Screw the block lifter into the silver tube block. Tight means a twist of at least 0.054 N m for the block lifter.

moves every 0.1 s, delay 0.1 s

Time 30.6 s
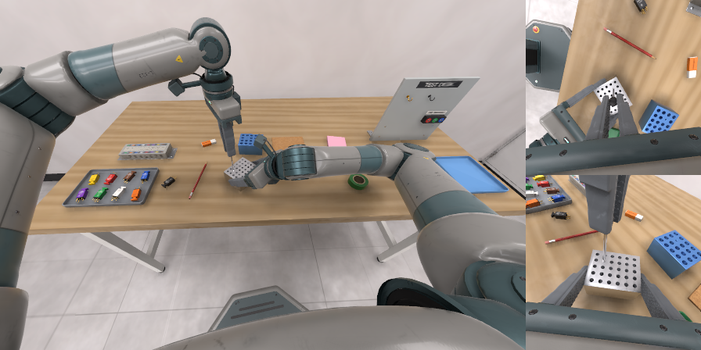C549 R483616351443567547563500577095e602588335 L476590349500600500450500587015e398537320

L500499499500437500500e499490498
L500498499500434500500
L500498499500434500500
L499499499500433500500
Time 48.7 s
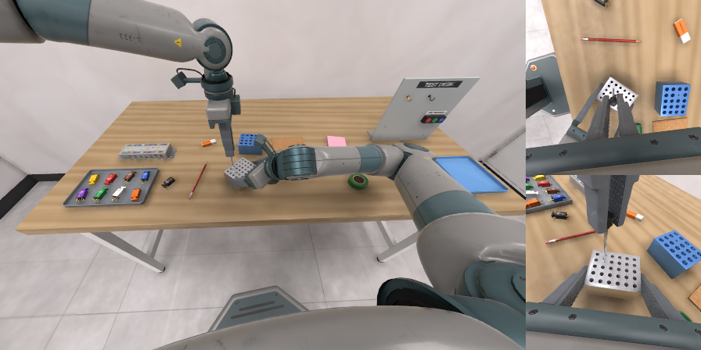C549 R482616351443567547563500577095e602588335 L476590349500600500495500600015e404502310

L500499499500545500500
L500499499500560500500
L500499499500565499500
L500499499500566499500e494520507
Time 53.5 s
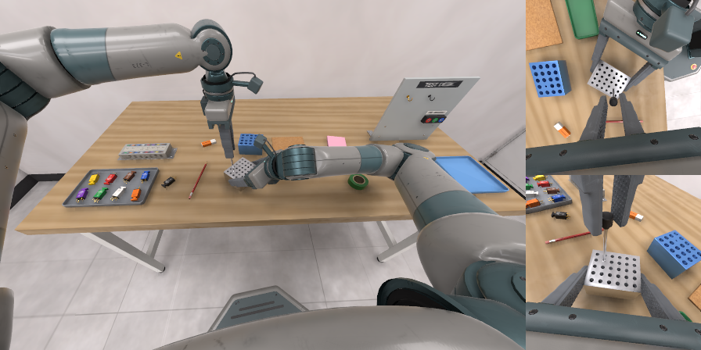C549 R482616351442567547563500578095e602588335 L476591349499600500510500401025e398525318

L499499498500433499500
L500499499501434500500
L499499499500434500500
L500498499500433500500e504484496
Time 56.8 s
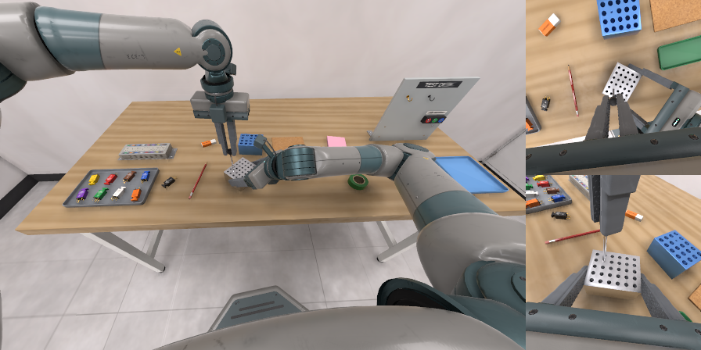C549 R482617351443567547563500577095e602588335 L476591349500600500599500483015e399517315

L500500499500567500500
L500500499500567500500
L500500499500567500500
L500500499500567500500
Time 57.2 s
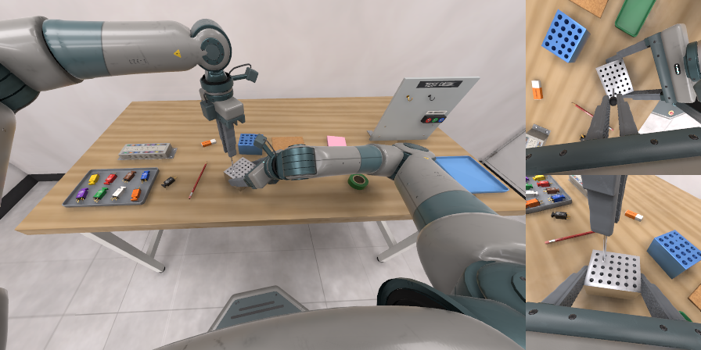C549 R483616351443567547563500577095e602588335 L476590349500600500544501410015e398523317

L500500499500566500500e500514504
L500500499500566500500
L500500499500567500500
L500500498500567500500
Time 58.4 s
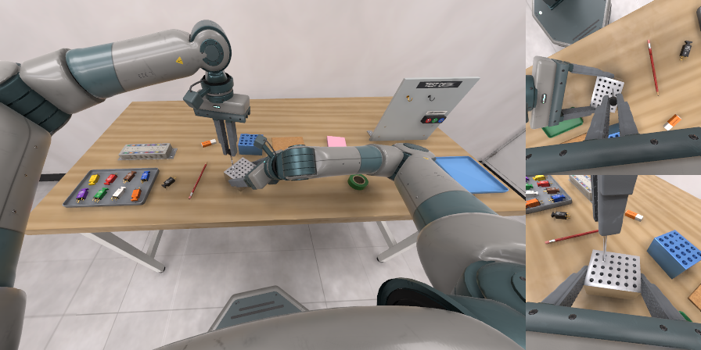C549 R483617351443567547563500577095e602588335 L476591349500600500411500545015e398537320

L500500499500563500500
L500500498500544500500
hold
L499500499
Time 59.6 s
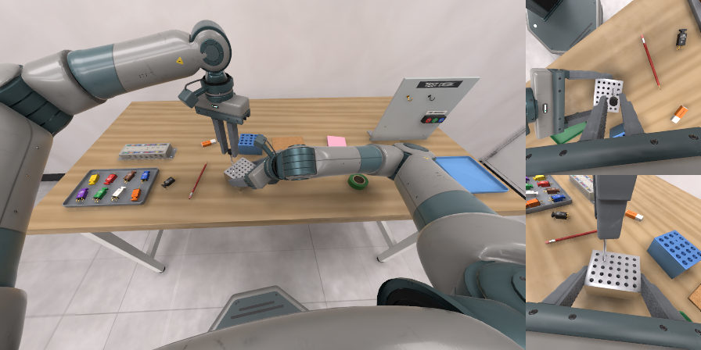C549 R482616351443567547563500578095e602588335 L476591349500600500402500520025e398535320

L499498499500433500500
L500499499500433500500
L500499499500433500500
L500499499501433500500e500490498
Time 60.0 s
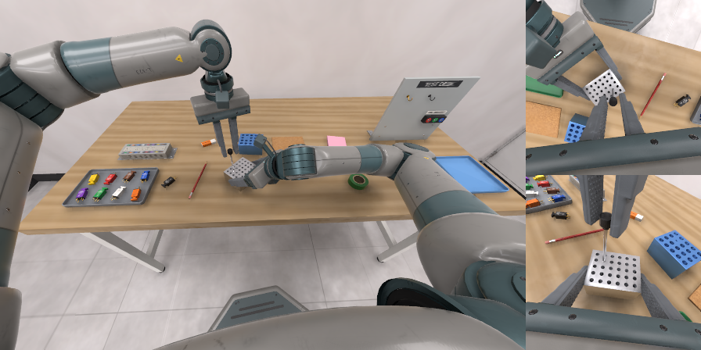C549 R482616351442567547563500578095e602588335 L476591349499600500420499440025e398531319

L500499499501434500500
L500499499501434500500
L500498499500433499500e500488497
L500499499500433499500
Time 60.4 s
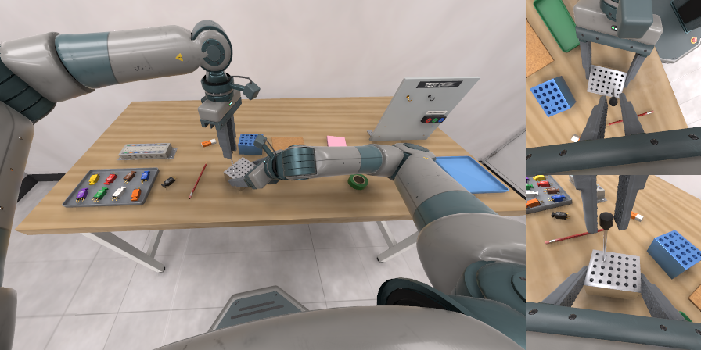C549 R482616351442567547563500578095e602588335 L477591349499600500490500401025e398527318

L499499499500433500500
L499499499501433500500
L500499499501433500500e501486496
L500498499501433500500
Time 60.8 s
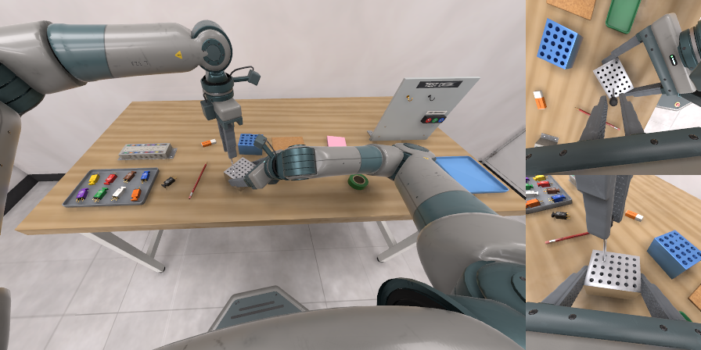C549 R482616351442567547563500578095e602588335 L476591349500600500567500426025e398522317

L500499499500434500500
L500498499500434500500
L499499499500433500500
L499498499501437500500e503484495
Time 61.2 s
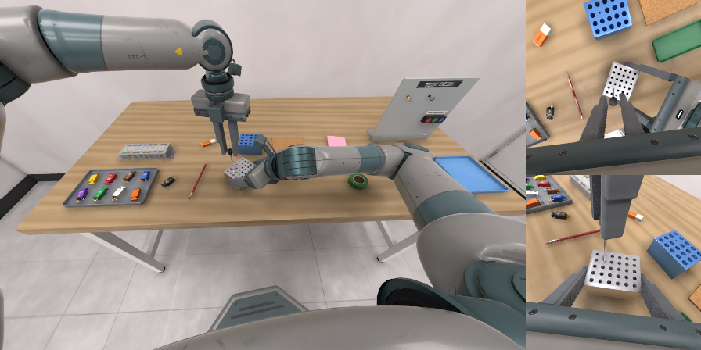C549 R482616351442567547563500578095e602588335 L476590349499600500600501500025e399517315

L499499498501456500500
hold
L500499499500494500500
hold
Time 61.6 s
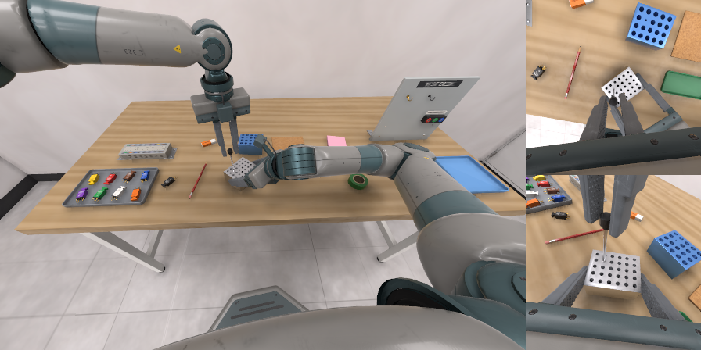C549 R482616351442567547563500578095e602588335 L476590349499600500593500538025e400513314

L500499499
L500500498500500500484
hold
hold
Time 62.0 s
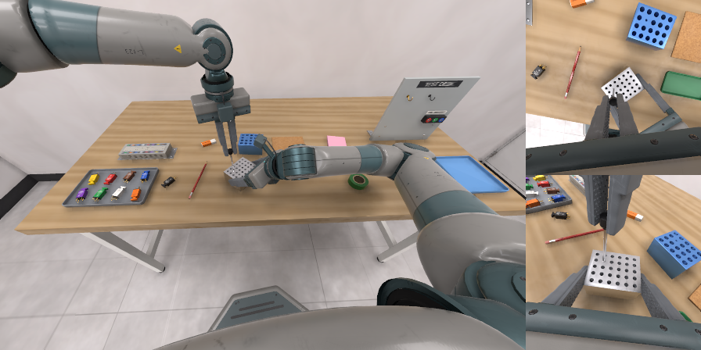C549 R483616351442567547563500578095e602588335 L476590349499600500593501538015e400513314

hold
L499500499500504500500
L499500499500523500500
L499500499500545500500
L500500499500560500500
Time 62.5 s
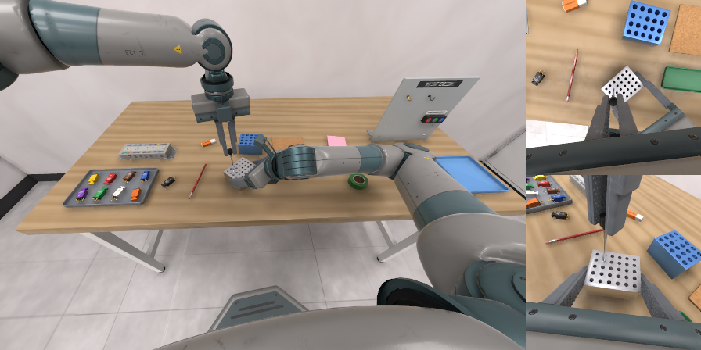C549 R482616351443567547563500578095e602588335 L476590349499600500599501514015e399515315

L500500499500566500500
L500500499500567500500e498516505
L500500499499567500500
L500500499499567500500
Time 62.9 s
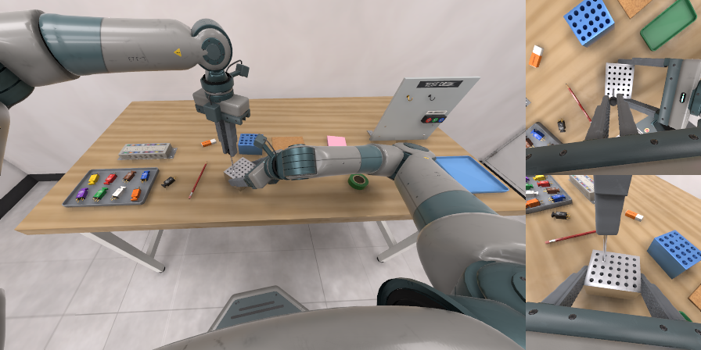C549 R483616351442567547563500578095e602588335 L476590349499600501584501445015e399520316

L500500499500567500500
L500500499500567500500
L500500499500567500500e498514503
L500500499499567500500
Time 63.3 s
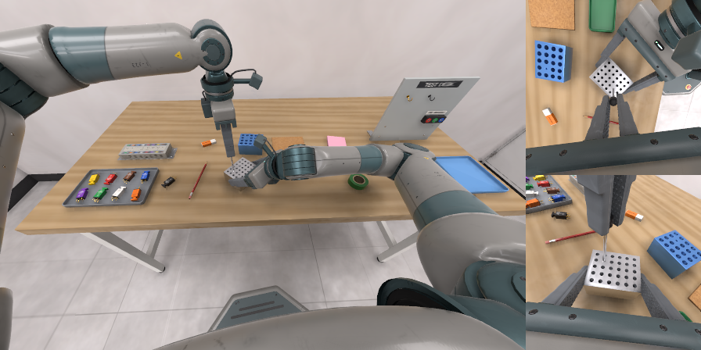C549 R483616351443567547563500578095e602588335 L476590349499600501505501400015e398526318

L500500499499567500500
L499500499499567500500
L500500499500567500500
L500500499500567500500e499511502
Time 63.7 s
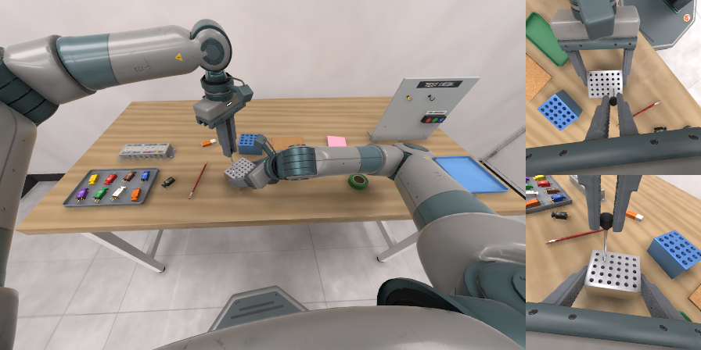C549 R482616351442567547563500577095e602588335 L476590349500600500429500429015e398531319

L500500499500567500500
L500500499500567500500
L500500499500567500500
L500500499500567500500
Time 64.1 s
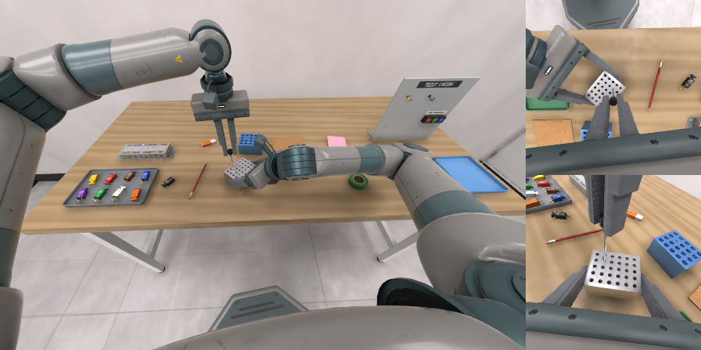C549 R483616351443567547563500577095e602588335 L476591349500600500400500504015e398534319

L500500499500568501500
L500500499500567501500e502507502
L500500499500564500500
L499500499500544500500
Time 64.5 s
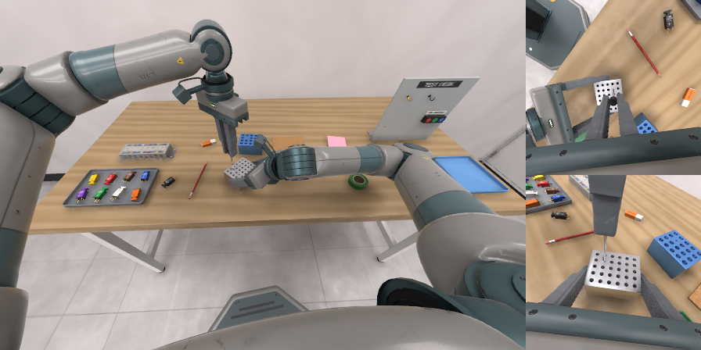C549 R483616351443567547563500577095e602588335 L477591349500600500435500576015e398537320

L499500499500522500500
hold
hold
hold
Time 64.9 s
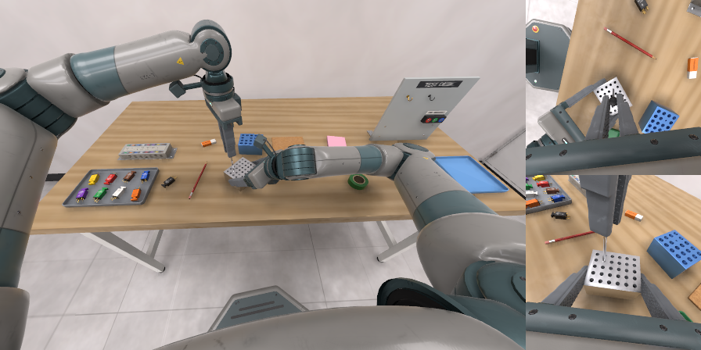C549 R482616351443567547563500577095e602588335 L476591349500600500451500587015e398538320

R499499499500499500522 L500499499500500500525
hold
hold
hold
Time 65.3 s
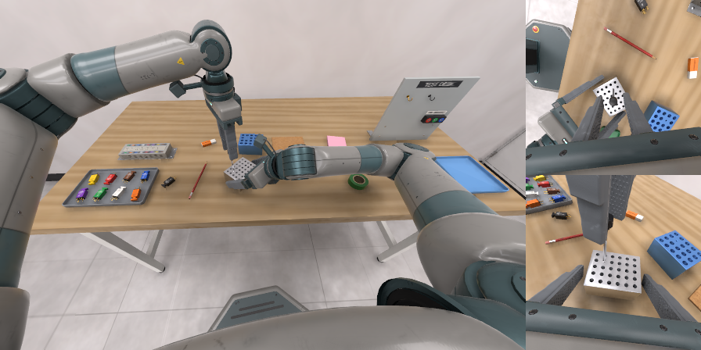C549 R482616351442567547563500578117e602588335 L476591349500600500451500587040e398538320

L499498499
L499491499
R501498498 L499481498
R503492496499500499500 L499469495
R506483494498500497500 L498462490
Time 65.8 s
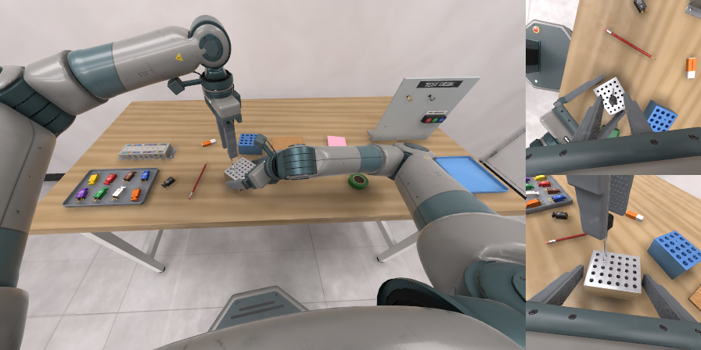C549 R483616351442567546563500578117e603587335 L476587349500600500451500587040e399535320

R510473491497500496500 L495462480
R515466488496499494500 L492467471
R522466486494495490500 L491475470
R527469485492491487500 L493482475
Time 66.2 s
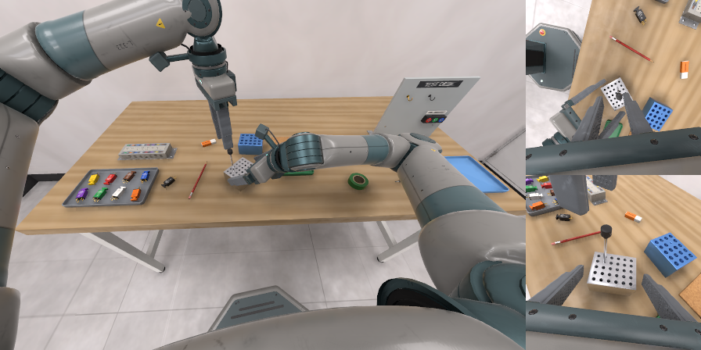C549 R487607348446572543562500578117e603576339 L474574342500600500451499587040e396528317

R529474487491490487500 L495489485
R528478488491490488500
R523483490493492490500
R517487492495494493500
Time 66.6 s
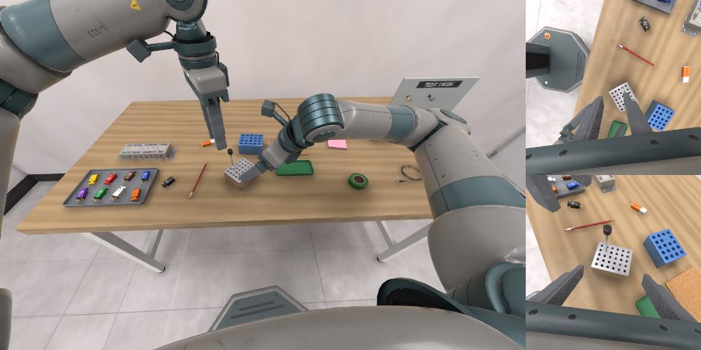C549 R497598344453583529552499585117e609562339 L473571337500600500451500587040e394526316

R509492495497496496500
hold
hold
hold
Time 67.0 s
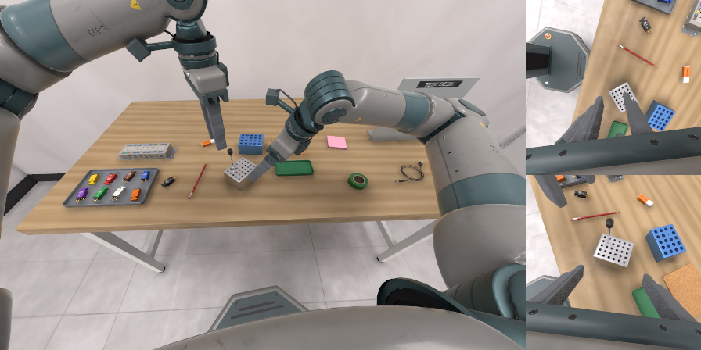C549 R500595342456586524548500588117e610559338 L473571337500600500451500587040e395526316

hold
hold
hold
R499499498
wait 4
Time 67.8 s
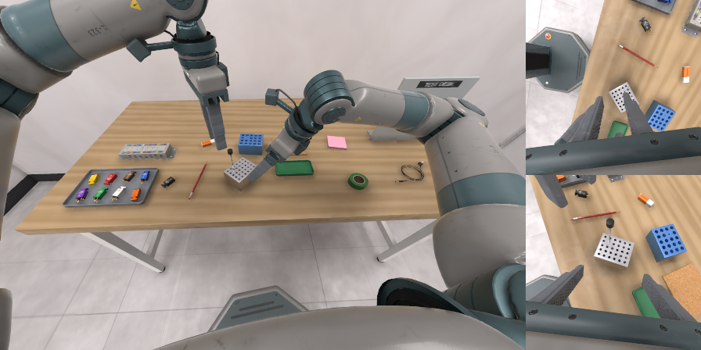C549 R500595342456587524548500588117e610559338 L473571337500600500451500587040e395526316

hold
hold
hold
hold
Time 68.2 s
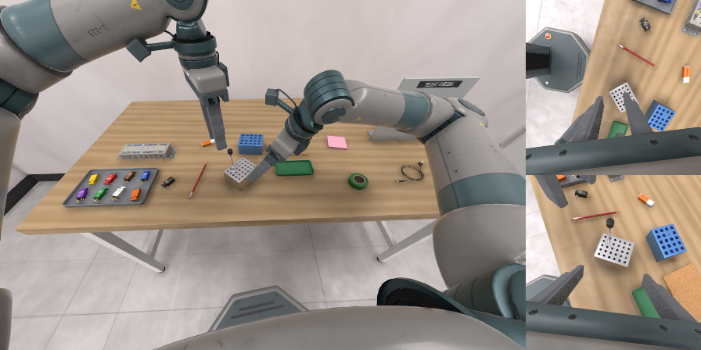C549 R500595342456587524548500588117e610559338 L473571337500600500451500587040e395526316

hold
hold
hold
hold
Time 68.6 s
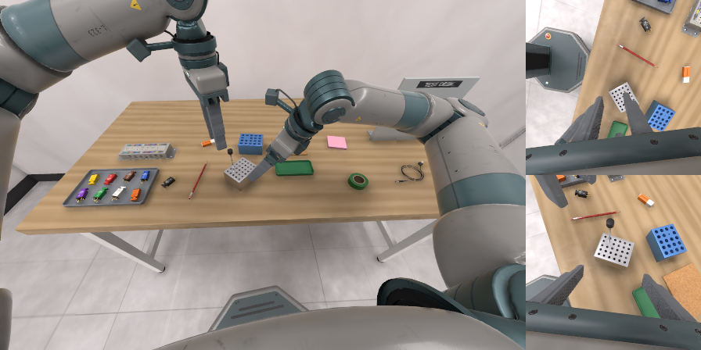C549 R500595342456587524548500588117e610559338 L473571337500600500451500587040e395526316

done
